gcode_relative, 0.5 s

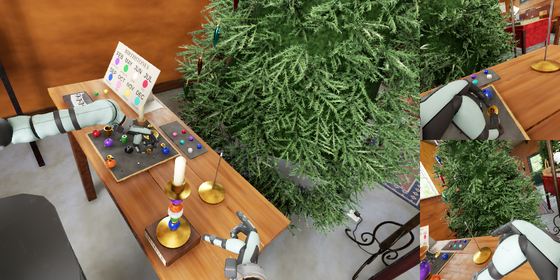R 433 -173 184, 0 93 -37, 100 0 0, 61, tips 13 -11 103, 13 89 104, 5 36 63. L 475 240 46, 0 -51 -86, -100 -1 0, 7, tips 15 -24 90, 15 -51 92, 5 -37 56. Base. Camera 172 -323 662, 56 52 -64, 76 -63 15

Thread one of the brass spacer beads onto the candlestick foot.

T1 G91 G1 X-0.3 Y-0.2 Z-0.3 A0.0 B0.0 C0.0 S60.4
T2 G91 G1 X38.0 Y-84.3 Z58.3 A0.0 B0.0 C3.4 S4.0
T2 M100 (thumb) -0.9 -1.1 -0.2
T2 M100 (middle) 0.0 0.0 1.3
